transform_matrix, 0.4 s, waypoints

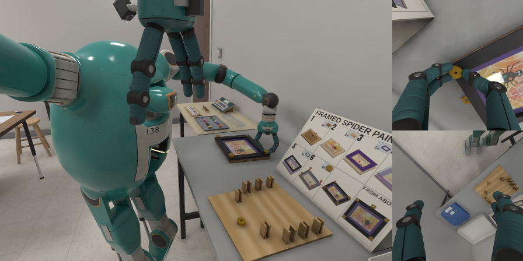R 370 -286 1195, 0 0 -100, 0 100 0, 126, tips 0 -75 146, 12 74 147, -12 74 147. L 439 419 803, 4 -2 -100, -100 -8 -4, 16, tips 0 15 143, 12 -17 145, -12 -18 146. Base. Camera 529 -545 1264, -39 84 -37, 91 42 -1
right matrix: -1.000 0.001 -0.003 0.370 0.001 1.000 0.001 -0.286 0.003 0.001 -1.000 1.195; gripper: 0.126; thumb: 0.000 -0.075 0.146; index: 0.012 0.074 0.147; middle: -0.012 0.074 0.147
left matrix: 0.079 -0.996 0.039 0.439 -0.997 -0.080 -0.022 0.419 0.025 -0.038 -0.999 0.803; gripper: 0.016; thumb: 0.000 0.015 0.143; index: 0.012 -0.017 0.145; middle: -0.012 -0.018 0.146
base: 0.000 0.000 0.000

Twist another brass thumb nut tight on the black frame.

right matrix: -1.000 0.001 -0.003 0.370 0.001 1.000 0.001 -0.287 0.003 0.001 -1.000 1.194
left matrix: -0.011 -0.999 0.038 0.439 -1.000 0.010 -0.025 0.419 0.025 -0.038 -0.999 0.803; gripper: 0.020; thumb: 0.000 0.018 0.144; index: 0.012 -0.020 0.146; middle: -0.012 -0.020 0.146
